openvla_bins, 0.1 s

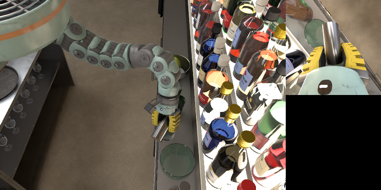R 78 103 826, -3 87 49, -81 -31 51, 37. Camera 2117, 1 -61 -79

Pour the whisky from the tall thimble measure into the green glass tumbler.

128 128 128 124 125 129 80
